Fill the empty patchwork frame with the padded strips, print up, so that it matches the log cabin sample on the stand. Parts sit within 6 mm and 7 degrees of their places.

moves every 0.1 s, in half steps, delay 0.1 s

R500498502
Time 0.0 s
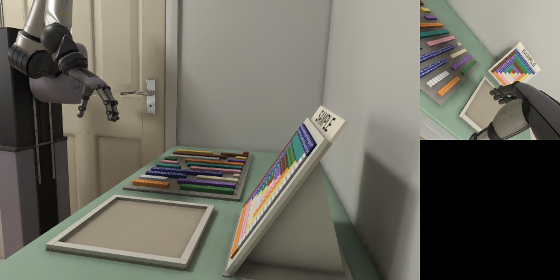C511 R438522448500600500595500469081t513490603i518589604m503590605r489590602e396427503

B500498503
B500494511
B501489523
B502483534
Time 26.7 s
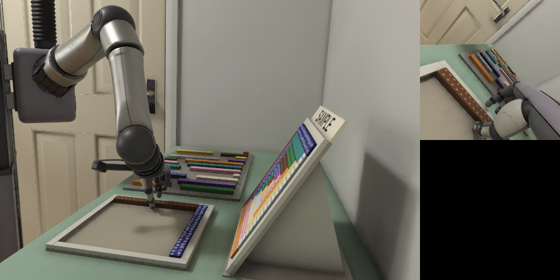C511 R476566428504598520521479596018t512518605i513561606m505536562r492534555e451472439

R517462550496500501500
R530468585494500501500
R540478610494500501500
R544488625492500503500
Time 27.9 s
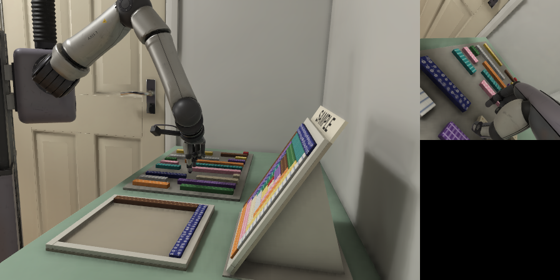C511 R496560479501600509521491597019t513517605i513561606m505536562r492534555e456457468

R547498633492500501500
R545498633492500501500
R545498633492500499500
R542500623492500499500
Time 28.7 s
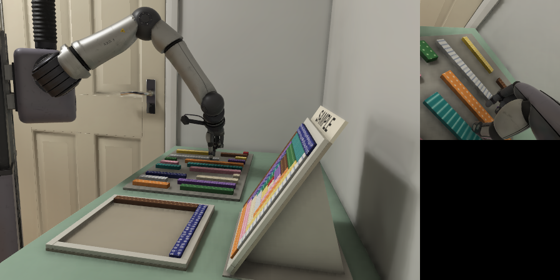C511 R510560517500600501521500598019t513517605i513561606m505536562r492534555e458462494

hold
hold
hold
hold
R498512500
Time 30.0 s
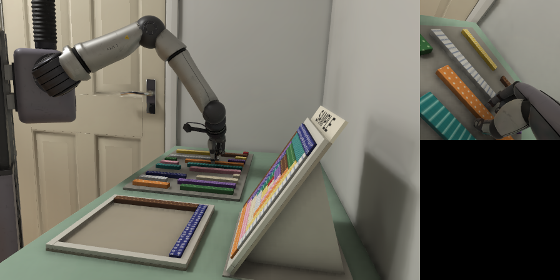C511 R511567519500600501522499598009t513523605i513554606m505536562r492534555e461467496

R498498500t501503499i501493498
R498486498498500500500t501508497i502490496m500500498r500500498
R495470493498502500500t501509497i502489496m501500497
R482458470500512500500t501511497i501491497r500500497
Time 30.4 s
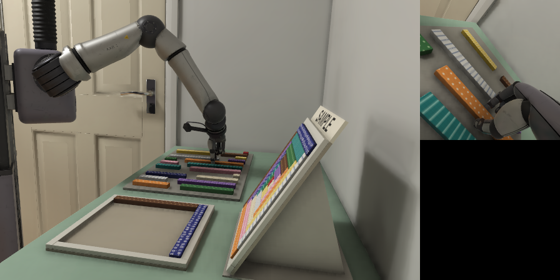C511 R511566519500600500522500598008t513523605i513551606m505536561r492534554e461467496

R465458438500524500500t501509498i501492497m500500497
R453468408502536500500m500500497r500500498
R442480387502544502500e470440419
R436492378502548502500m500500497r500500498
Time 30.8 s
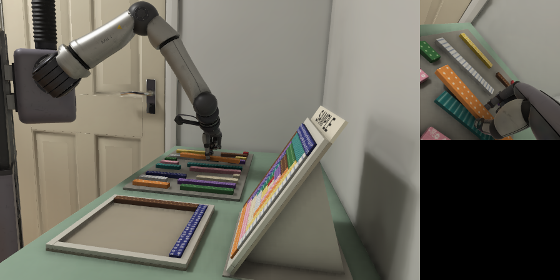C511 R506560509500600501535499594008t513523605i513551605m505536557r492534552e457459492

R432498374502550502500
R432500374501550504500
R432500374501552504500t501510498m500500498r500501498
R432498374501552504500
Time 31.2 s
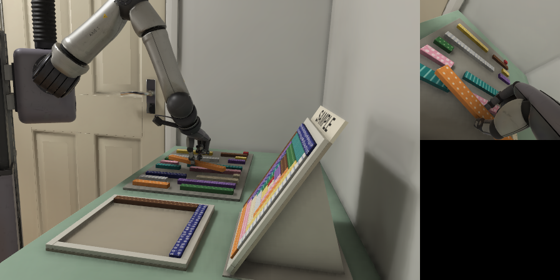C511 R497559490500600502557498582008t513523605i513551605m505537555r492534550e452451477

R432500374502550502500
R434500374502550502500m500501499r500501498
R434500374502550502500e482494460
R434500374500552502500e493500477
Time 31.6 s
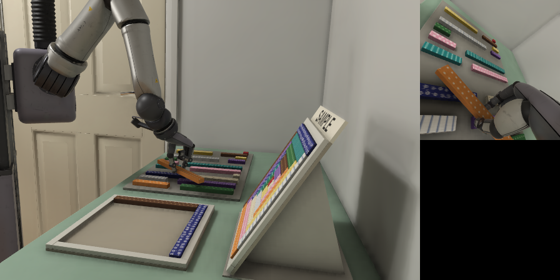C511 R486559469499600504578498562008t513524605i513551606m505537553r492535548e447448466

R436498374500550502500e496504474
R435498372500552502500e498508468
R435500372503552504500e511518474
R434500372503552504500e512524472
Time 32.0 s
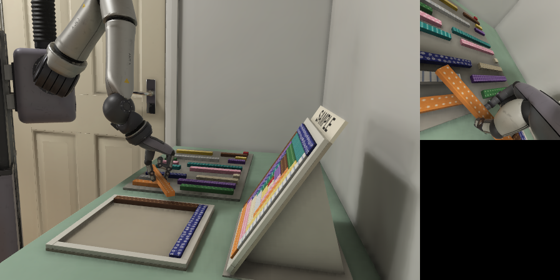C511 R475559446500600505594498533008t513524605i513551606m506538553r492536547e445448461

R434498372500550502500
R435498372500550502500
R436500374500550502500
R439502383500546502500
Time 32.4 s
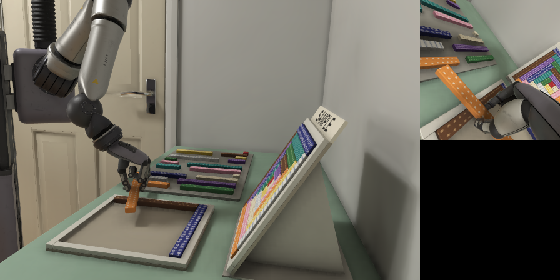C511 R464559425500600507600499505008t513524605i513551606m506538553r492536547e446452455

R445504397500542502500
R459506421500532502500
R470510444500524502500
R483508468
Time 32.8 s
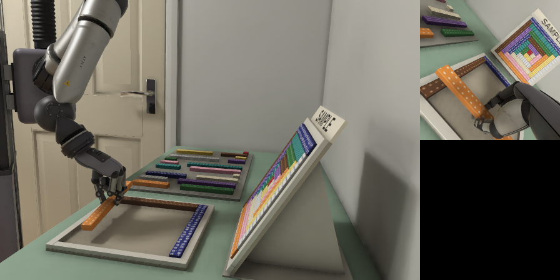C511 R456560408501600508598500483008t513524605i513551606m506538553r492536547e446456447

hold
R497500496498502500500
hold
hold
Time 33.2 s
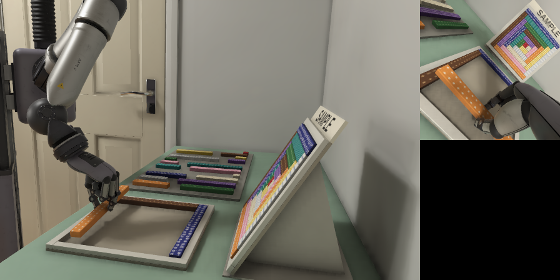C511 R454561405501600508598501478008t513524605i513551606m506538553r492536547e446458444

hold
hold
hold
R501498504
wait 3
R502510500
R502522498
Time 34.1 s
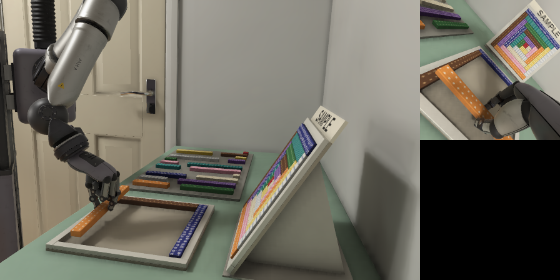C511 R454561405501600507598501479008t513524605i513551606m506538553r492536547e446458444

R501524496
R499520494498500500500
R497514496494500501500
R498512498490500501500
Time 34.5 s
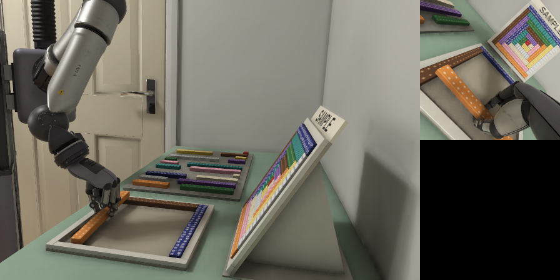C511 R455565405501600507598501479008t513524605i513551606m506538553r492536547e446460442

R498512500488500502500
R498510502488500504500t501507498i501494498
R500506502t500502499i500498499e500498500
R502502502497500506500t500499500i500501500e501496504
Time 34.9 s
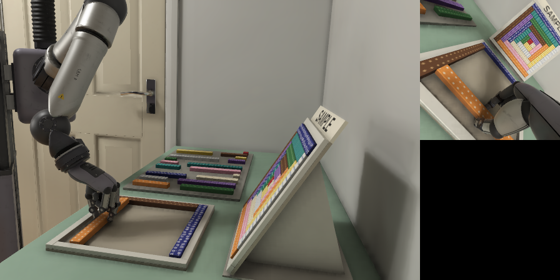C511 R454567404500600502598500479008t513524605i513552606m506538553r492536547e447461442

R504498501500500516500t500498500i500502500e504492514
R504494501503500524500t500497500i500503500
R500492500504500530500t500496500i500505500
R494490503504500530500t500494500i500510500m500501503r500499504
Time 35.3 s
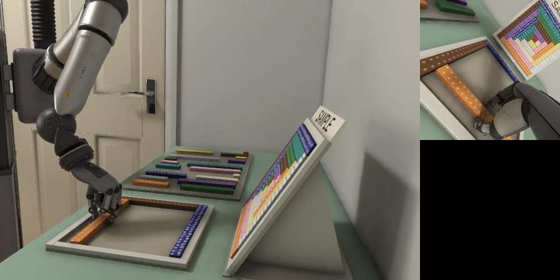C511 R454567404493600501597507479012t513521605i513553605m506538553r492536547e447460444

R478492505t500497500i500507500m500499506
R467494509i500504500m500498506r500499505
R461498510501500504500m500499506r500499505
R467498507
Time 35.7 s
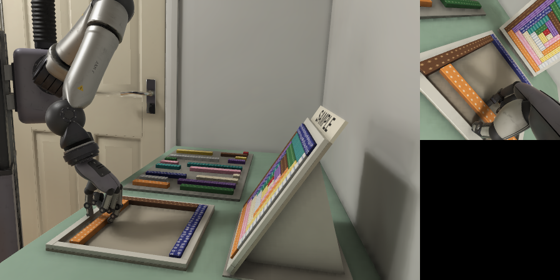C511 R452566405480598503596520479020t513517605i513562605m506536558r492535551e449459447

R477500505i500499500
R486502504m500500501r500500501
hold
hold
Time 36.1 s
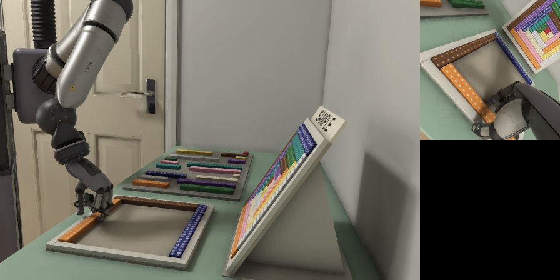C511 R447566405480598503596521479019t513517605i513561605m506536562r492534555e449459447

hold
R506500501i499499500
R512498500
R514488500
R512476502500498500500
